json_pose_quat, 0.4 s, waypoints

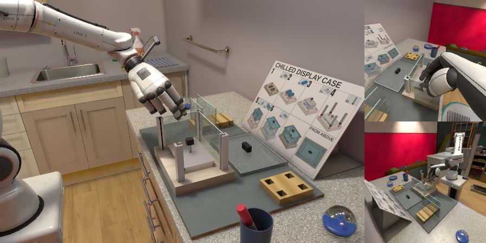R 594 52 1080, 47 -7 -88, -1 -100 8, 5, tips 21 53 176, 34 80 178, 10 78 178, -14 61 79, -31 59 72. Base. Camera 333 -742 1430, 29 86 -42, 94 -35 -6
{"arm": {"position": [0.594, 0.052, 1.080], "rotation": [0.038, 0.970, 0.005, 0.241], "gripper": 0.005, "thumb": [0.021, 0.053, 0.176], "index": [0.034, 0.080, 0.178], "middle": [0.010, 0.078, 0.178], "ring": [-0.014, 0.061, 0.079], "little": [-0.031, 0.059, 0.072]}, "base": [0.000, 0.000, 0.000]}

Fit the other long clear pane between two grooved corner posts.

{"arm": {"position": [0.615, 0.068, 1.114], "rotation": [0.012, 0.966, 0.097, 0.238], "gripper": 0.014, "thumb": [0.022, 0.048, 0.177], "index": [0.034, 0.083, 0.178], "middle": [0.009, 0.084, 0.178], "ring": [-0.014, 0.058, 0.090], "little": [-0.030, 0.056, 0.081]}}
